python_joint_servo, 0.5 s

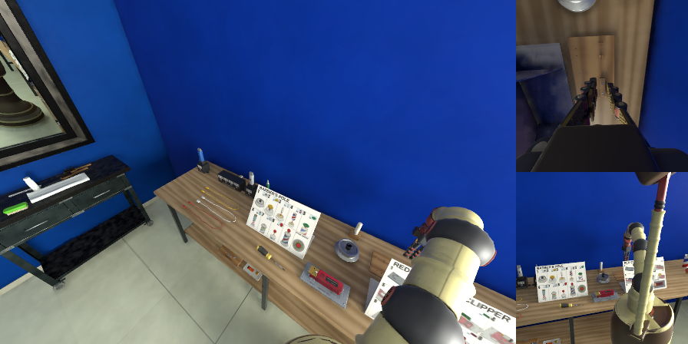R joints 60 48 21 54 0 58 -105, 410 -661 161, 0 1 -100, 70 -71 -1, 22. Torso joints 306. Base. Camera 62 168 1015, 80 -12 -59, -16 -99 0
arm.servo_j([1.052, 0.833, 0.369, 0.935, 0.006, 1.013, -1.836])
arm.gripper.move(0.022)
torso.move(0.306)
base.move(0.000, 0.000, 0.000)

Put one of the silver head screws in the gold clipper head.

arm.servo_j([1.085, 0.968, 0.388, 0.872, 0.000, 0.913, -1.864])
